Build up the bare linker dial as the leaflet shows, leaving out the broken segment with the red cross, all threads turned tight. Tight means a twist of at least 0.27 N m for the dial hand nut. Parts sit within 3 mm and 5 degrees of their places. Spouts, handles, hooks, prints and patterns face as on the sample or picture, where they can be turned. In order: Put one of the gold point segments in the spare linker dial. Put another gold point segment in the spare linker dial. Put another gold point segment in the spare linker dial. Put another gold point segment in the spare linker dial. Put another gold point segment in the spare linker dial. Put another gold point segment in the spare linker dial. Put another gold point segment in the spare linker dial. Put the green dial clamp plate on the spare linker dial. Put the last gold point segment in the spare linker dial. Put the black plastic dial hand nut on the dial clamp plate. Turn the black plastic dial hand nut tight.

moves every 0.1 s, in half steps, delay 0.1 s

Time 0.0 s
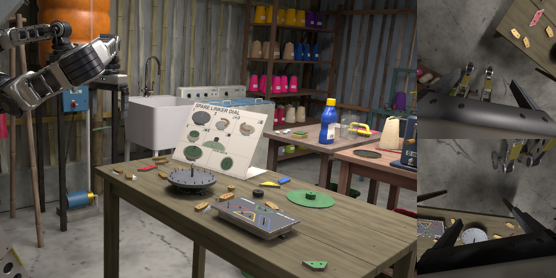C513 R424559566500600500411500546110e426515495 L364549636500600500589500454110e295509648

hold
Re506510502
Re515526505
Re520536508
R502502501500500500460e517532507
R504504499500504500460e504510501
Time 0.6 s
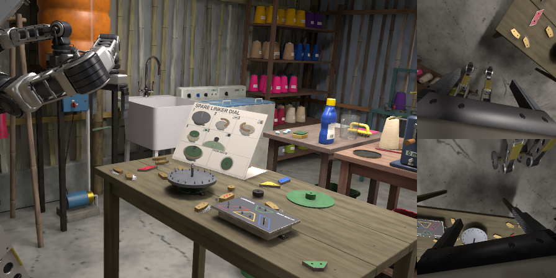C513 R425559566500600500411500546095e428520496 L364549636500600500589500454110e295509648

R511506499500512500469e495492496
R523516501500528500500e492488493
R537528503500544500500
R547536502500556500500
R552538499500562500500
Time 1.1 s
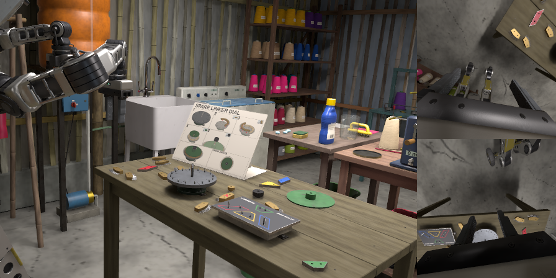C513 R431563566500600500426500567048e428520495 L364549636500600500589500454110e295509648

R554540500500564500500
R554540502500566500500
R556540502501566498500
R556540502501564498500
R554540502500564500500e515518513
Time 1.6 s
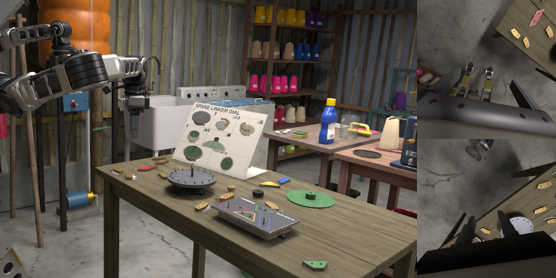C513 R446575566500600500479500598048e428519496 L364549636500600500589500454110e295509648

R554542502500564500500
R556542502500564500500
R556540502500566500500
R554540502501566498500
R554540502499564498500
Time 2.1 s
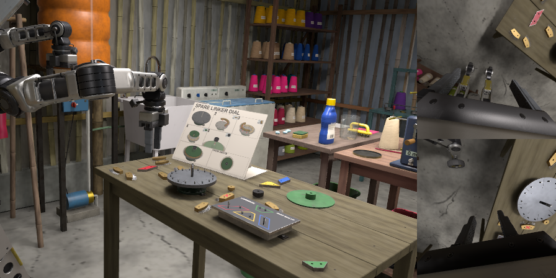C513 R461586567499600500540500592048e433525500 L364549636500600500589500454110e295509648

R556540502500564500500
R556540502500564500500
R556540502501564498500
R556540502501566498500
R554540502500566500500
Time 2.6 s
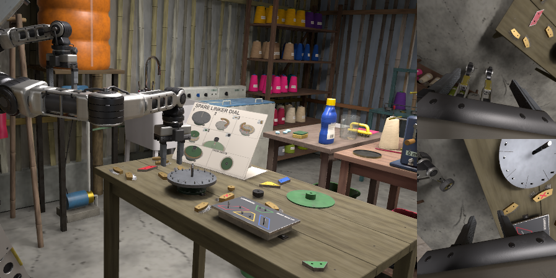C513 R477597567500600500586500551048e437543506 L364549636500600500589500454110e295509648

R554540502498564499500
R556540502499564498500
R555540504499564498500
R556540502501564498500
R554538502501562498500
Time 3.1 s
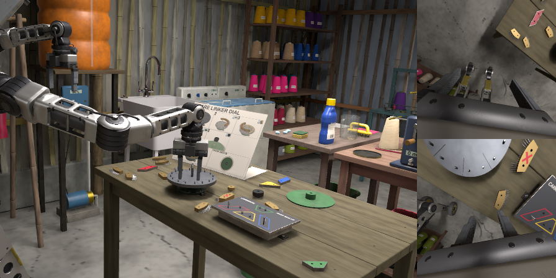C513 R491609568499600500600501491048e439561518 L364549636500600500589500454110e295509648

R547540502501554498500
R539540504499542498500
R525538501499526498500
R512532502501512498500
R506520500
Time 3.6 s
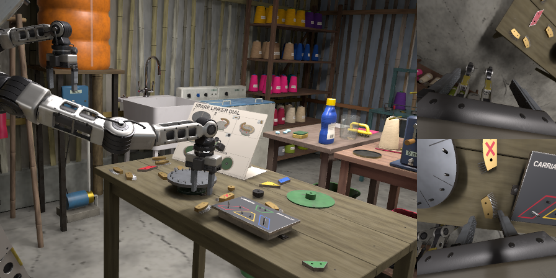C513 R501620568499600500588500453048e439565530 L364549636500600500589500454110e295509648

R502510499
hold
hold
hold
hold
R500504500
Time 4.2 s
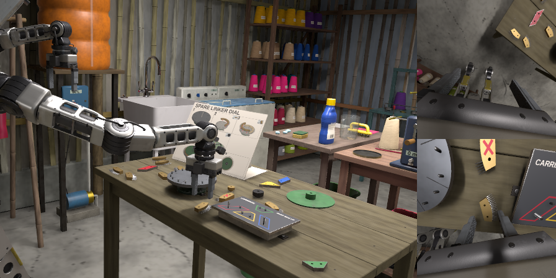C513 R501622568500600500588500453048e439566531 L364549636500600500589500454110e295509648

R500512500
R500524500
R500530500500502500500
R501534498
R501532498
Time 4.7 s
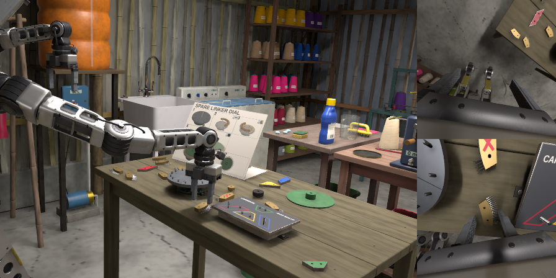C513 R501628568500600500588500452048e439568532 L364549636500600500589500454110e295509648

R500524500
R500514500
hold
hold
hold
R500500500500500500460
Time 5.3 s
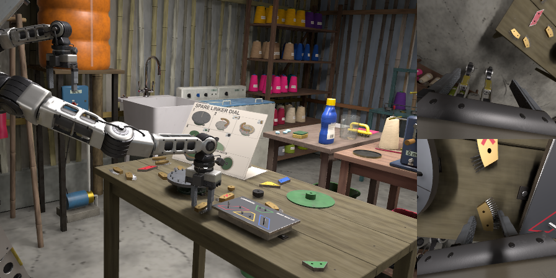C513 R501632567500600500588500452048e438569534 L364549636500600500589500454110e295509648

R500500500500500500460
R500500500500500500471
hold
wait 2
R500494500
R500482500
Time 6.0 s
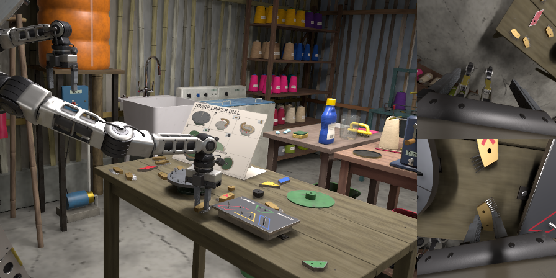C513 R501632567500600500588500452025e438569534 L364549636500600500589500454110e295509648

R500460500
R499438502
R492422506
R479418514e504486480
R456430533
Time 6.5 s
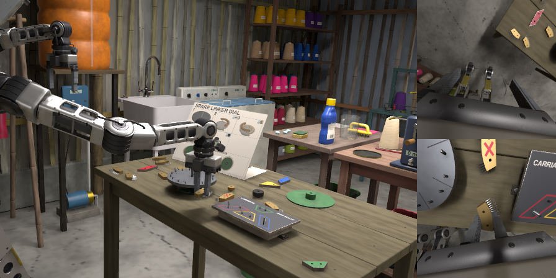C513 R500617568500600500588500452025e439565530 L365549636500600500589500454110e295509648

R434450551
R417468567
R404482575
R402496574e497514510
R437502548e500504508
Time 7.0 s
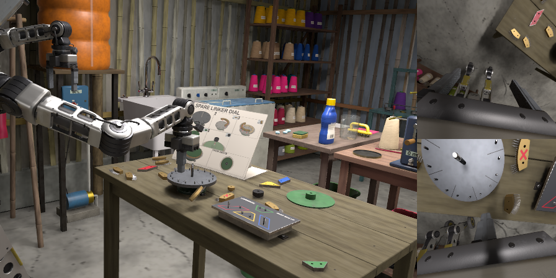C513 R482607583501600500588499452000e439567527 L364549636500600500589500454110e295509648

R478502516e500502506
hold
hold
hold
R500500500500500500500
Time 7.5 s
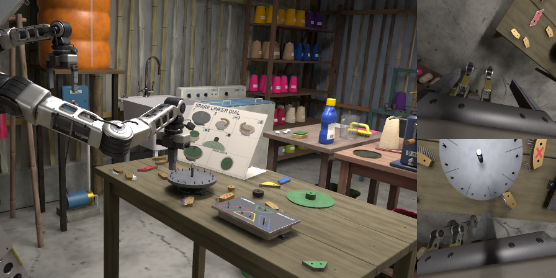C513 R474607589500600500588500452000e439567528 L364549636500600500589500454110e295509648

hold
R501500498500500500540
R506502495500496500540
R513508491500490500540
R534520479500478500517
R552532468500464500500
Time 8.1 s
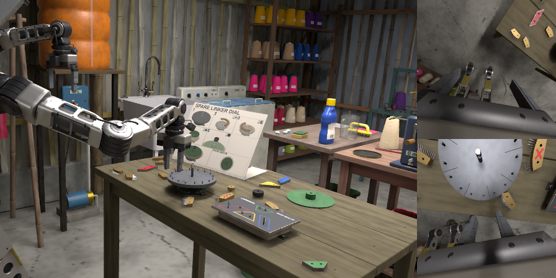C513 R475607588500600500589500454040e439567527 L364549636500600500589500454110e295509648

R560542460500456500500
R560546460500458500500
R542542471500470500500
R523534486501482498500
R510522495
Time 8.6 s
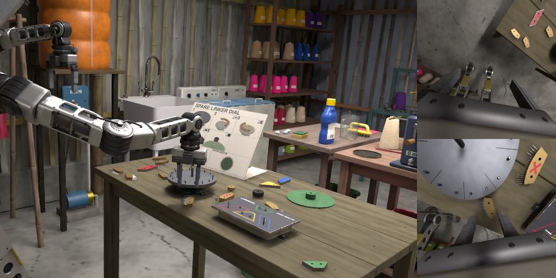C513 R490618578499600500599501487049e439567527 L365549636500600500589500454110e295509648

R502512499
R500504500500500500500
hold
hold
R500506500
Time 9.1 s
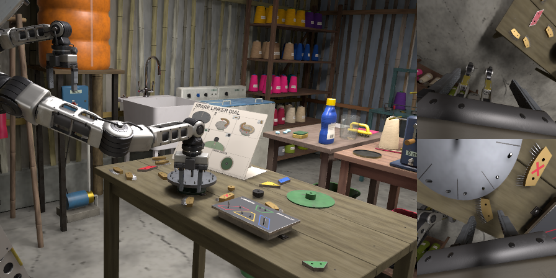C513 R491622577500600500600500491049e439567528 L364549636500600500589500454110e295509648

R500512500
R500524500
R500532500
R500532500
R500524500
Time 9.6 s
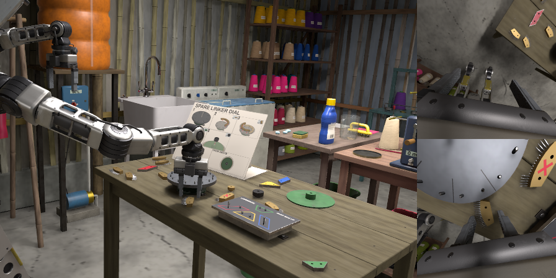C513 R491627577500600500600500491049e438569528 L364549636500600500589500454110e295509648

R500516500
R500508500
hold
hold
R500500500500500500497
hold
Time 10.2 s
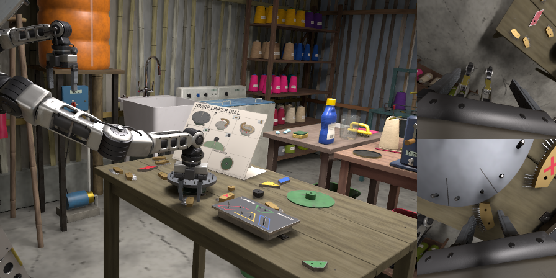C513 R491630577500600500600500491049e438570529 L364549636500600500589500454110e295509648

R500502500
R500502500500500500497
hold
R500502500500500500497
hold
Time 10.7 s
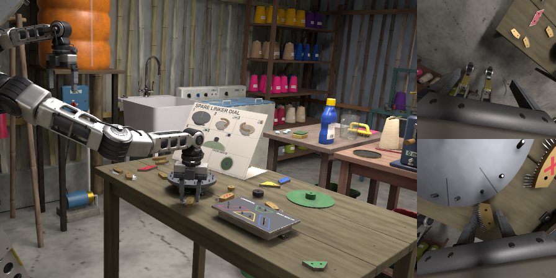C513 R491630577500600500600500491040e438570529 L364549636500600500589500454110e295509648

R500502500500500500497
hold
R500502500500500500497
hold
R502502501500500500497
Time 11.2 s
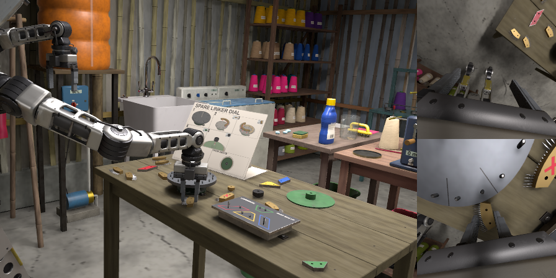C513 R491630577500600500600500491034e438570529 L364549636500600500589500454110e295509648

hold
R500502500500500500497
hold
R500500500500500500497
hold
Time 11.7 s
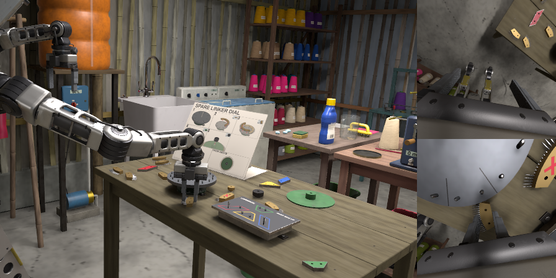C513 R491630577500600500600500491026e438570529 L364549636500600500589500454110e295509648

R500502500500500500497
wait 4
R501502496500498500500
R500502494
R502500486500496500500
R503500478500494500500
R504502474500492500500
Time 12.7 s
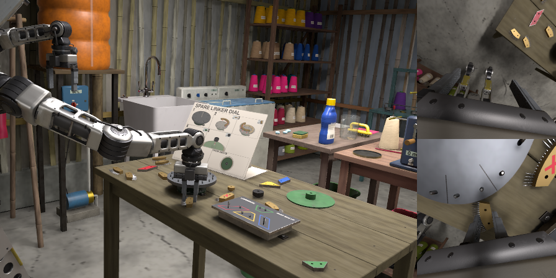C513 R491630576500600500600500493026e438570528 L364549636500600500589500454110e295509648

R504502472500492500500
R504500474500492500500
R503500476500492500500
R501500484
R500500492
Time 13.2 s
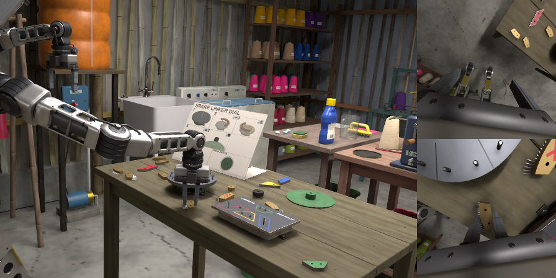C513 R492630569499600500600501500026e438568522 L364549636500600500589500454110e295509648

hold
hold
R500500500500498500523
hold
hold
R500502500
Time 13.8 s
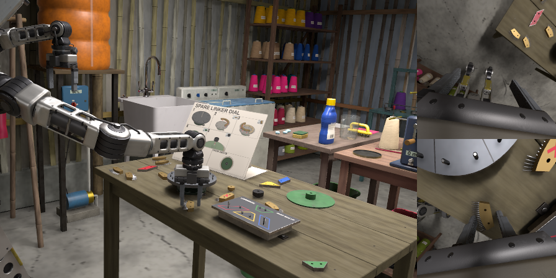C513 R492630568500600500600500502049e438567521 L364549636500600500589500454110e295509648

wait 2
R500496500
R500490500499502498500
R500476500499504496500
R501466498501510496500
R500466500501522490500
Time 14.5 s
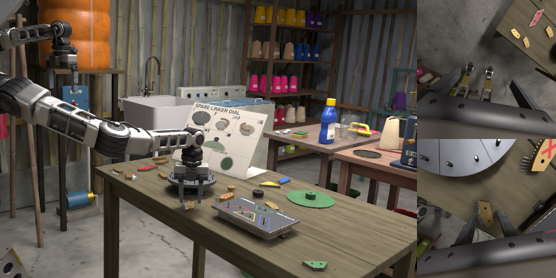C513 R492627568502600500600498499049e438566520 L364549636500600500589500454110e295509648

R502472501503534484540e497486470
R502482501505546476540
R502492501508554473525
R500498500513556472500
R502498501515556471500
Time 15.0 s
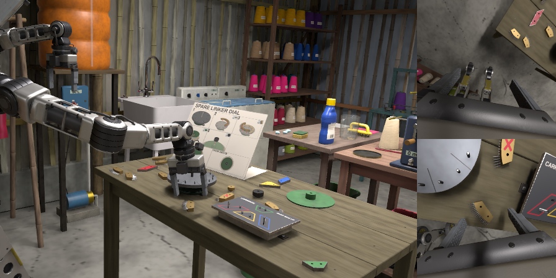C513 R492622568521598500590481460092e437561512 L364549636500600500589500454110e295509647

R502498501519556472500
R502498501521556473500
R500498500525556472500
R500496500528554471500
R500496500530550471500
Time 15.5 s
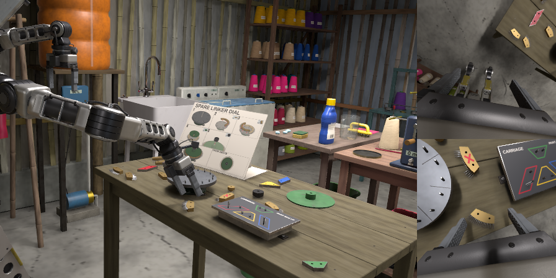C513 R492621568547588501550474418092e437552506 L364549636500600500589500454110e295509647

R500498500534550473500
R500498500535546475500
R500500500532540476500
R501506498524530482500e494528494
R500510500518518489500
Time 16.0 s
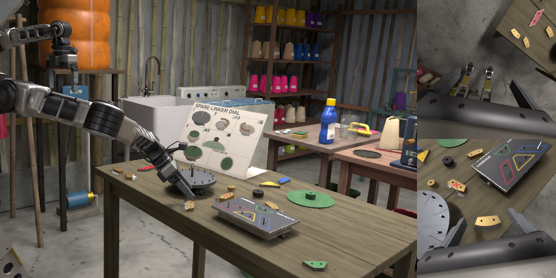C513 R492621568568574501508494400092e436550504 L364549636500600500589500454110e295509647

R502508501510510495500
R500506500503504497500
R500506500
R500510500
R501518498
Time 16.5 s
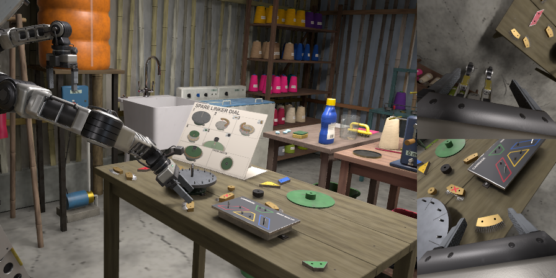C513 R492622568571571501501500400092e435556504 L364549636500600500589500454110e295509648

R501528498
R500530500
R499530502
R500522500
R500512500
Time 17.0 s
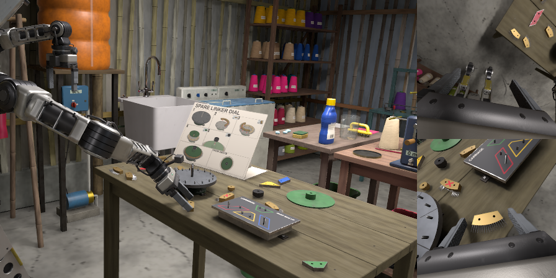C513 R492630568571571501501500400092e433563504 L364549636500600500589500454110e295509648

R500504500
hold
hold
R500500500500500500471
hold
hold
